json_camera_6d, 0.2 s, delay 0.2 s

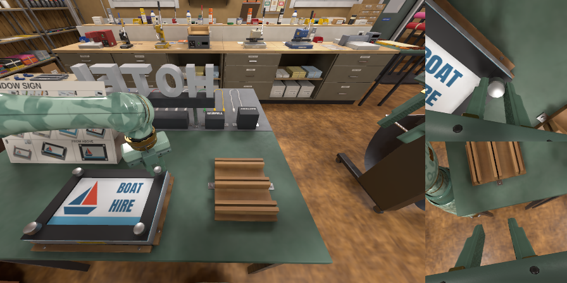R 365 -25 280, -44 64 63, 0 -70 72, 35. L -173 87 445, 0 71 70, 87 -35 35, 24. Base. Head 0 44. Camera 452, 0 -72 -69
{"right": {"position": [0.365, -0.025, 0.280], "rotation": [-0.898, -0.317, -0.305, 0.004, -0.699, 0.715], "gripper": 0.035}, "left": {"position": [-0.173, 0.087, 0.445], "rotation": [-0.491, -0.609, 0.623, 0.871, -0.346, 0.349], "gripper": 0.024}, "base": [0.000, 0.000, 0.000], "head": [0.001, 0.768]}

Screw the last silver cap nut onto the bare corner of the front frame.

{"right": {"position": [0.365, -0.026, 0.281], "rotation": [-0.898, -0.317, -0.304, 0.004, -0.699, 0.715], "gripper": 0.035}, "left": {"position": [-0.175, 0.089, 0.444], "rotation": [-0.490, -0.609, 0.623, 0.872, -0.344, 0.349], "gripper": 0.014}, "base": [0.000, 0.000, 0.000], "head": [0.001, 0.768]}
